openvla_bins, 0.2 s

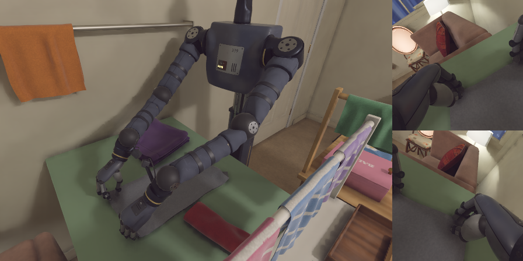R -308 240 762, 7 93 35, -76 28 -58, 10, tips 15 35 124, 21 60 125, 4 60 125, -12 60 121, -28 61 110. L -207 306 659, -20 76 62, 76 -28 59, 0, tips 13 -45 123, 22 -53 125, 4 -53 125, -12 -53 121, -28 -56 109. Base. Camera 1441, 3 -85 -53

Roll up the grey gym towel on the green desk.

129 127 129 130 128 128 61 128 128 128 128 130 128 128 129 128 127 133 129 129 131 128 130 127 129 128 129 126 34 128 131 128 129 124 128 128 124 128 128 125 128 127 124 128 128 128 128
